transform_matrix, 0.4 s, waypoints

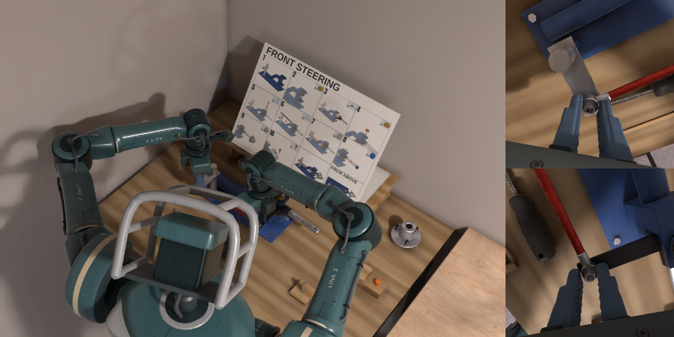R 457 62 115, 1 0 -100, 92 -38 1, 17. L 499 259 116, 0 0 -100, -76 -65 1, 17. Base. Camera -497 -378 1533, 59 28 -76, 46 -89 2
right matrix: 0.383 0.924 0.005 0.457 0.924 -0.383 -0.002 0.062 0.000 0.006 -1.000 0.115; gripper: 0.017
left matrix: 0.645 -0.764 -0.005 0.499 -0.764 -0.645 -0.004 0.259 0.000 0.006 -1.000 0.116; gripper: 0.017
base: 0.000 0.000 0.000

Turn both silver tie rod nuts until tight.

right matrix: -0.521 0.853 0.000 0.457 0.853 0.521 -0.004 0.062 -0.004 -0.002 -1.000 0.114
left matrix: 0.997 0.078 -0.005 0.498 0.078 -0.997 -0.004 0.258 -0.005 0.004 -1.000 0.114; gripper: 0.015
